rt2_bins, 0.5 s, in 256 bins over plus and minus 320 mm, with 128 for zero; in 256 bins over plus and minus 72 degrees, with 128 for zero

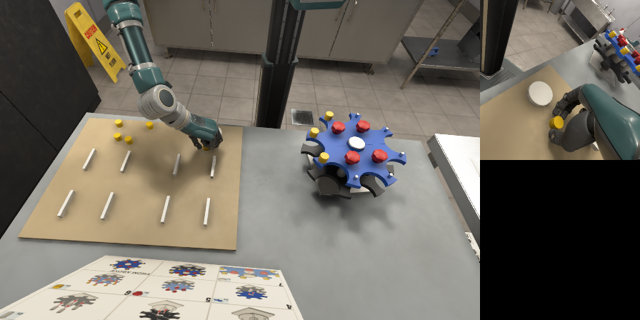R 317 -358 28, 1 0 -100, -3 100 0, 23, tips 15 26 124, 24 63 126, 6 64 125, -10 40 66, -21 39 60. Base. Camera 808 -357 611, -58 13 -81, 17 98 4

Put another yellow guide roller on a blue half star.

0 128 128 133 128 128 128 255 128 130 128 128 126 128 128 127 128 128 128 128 128 128 128 128 128 128
